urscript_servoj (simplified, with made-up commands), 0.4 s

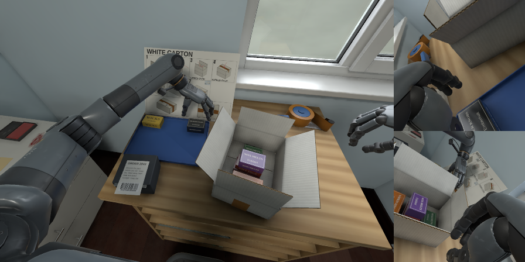R joints -5 61 35 126 106 -88 -28, 433 -343 242, 11 15 -98, 54 82 18, 14, tips 17 32 123, 25 61 125, 6 62 124, -14 62 121. L joints 56 38 -39 75 94 -80 -54, 635 97 91, -1 -3 -100, 1 100 -3, 93, tips 17 8 123, 29 -101 125, 6 -101 124, -17 -101 121. Torso joints 656. Base. Camera 128 12 559, 66 11 -74, 16 -99 0
right: servoj([-0.0886, 1.0652, 0.6173, 2.1944, 1.8453, -1.5403, -0.4889])
right: rq_move(219)
right: set_thumb([0.017, 0.032, 0.123])
right: set_index([0.025, 0.061, 0.125])
right: set_middle([0.006, 0.062, 0.124])
right: set_ring([-0.014, 0.062, 0.121])
left: servoj([0.9814, 0.6680, -0.6844, 1.3174, 1.6373, -1.3895, -0.9436])
left: rq_move(9)
left: set_thumb([0.017, 0.008, 0.123])
left: set_index([0.029, -0.101, 0.125])
left: set_middle([0.006, -0.101, 0.124])
left: set_ring([-0.017, -0.101, 0.121])
set_torso([0.656])
set_base([0.000, 0.000, 0.0000])

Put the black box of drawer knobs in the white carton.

right: set_thumb([0.017, 0.031, 0.124])
right: set_middle([0.006, 0.062, 0.125])
left: servoj([0.9115, 0.6427, -0.7030, 1.3059, 1.6003, -1.3202, -0.9785])
left: set_thumb([0.017, 0.008, 0.124])
left: set_ring([-0.018, -0.101, 0.121])
